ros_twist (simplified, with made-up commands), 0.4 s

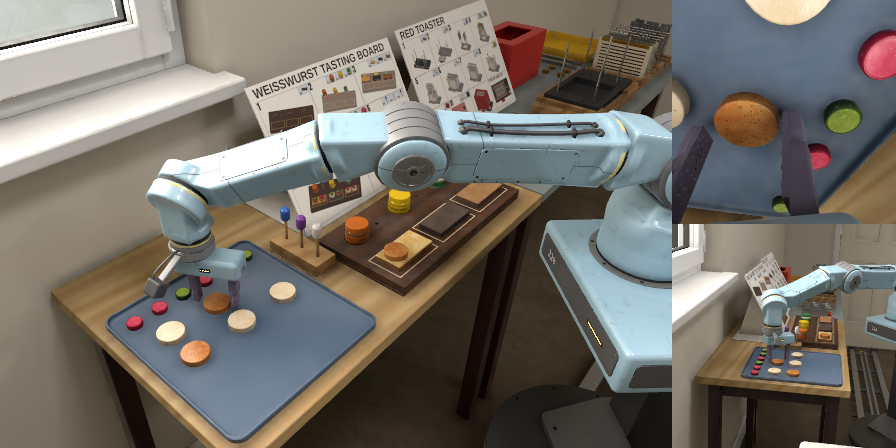R 784 13 28, 0 0 -100, 97 -23 0, 53. Camera 586 703 647, -3 -82 -57, -100 3 0

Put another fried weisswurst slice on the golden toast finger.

twist: {linear: {x: -0.005, y: 0.000, z: -0.018}, angular: {x: 0.00, y: 0.00, z: 0.00}}
gripper: {position: 0.053}
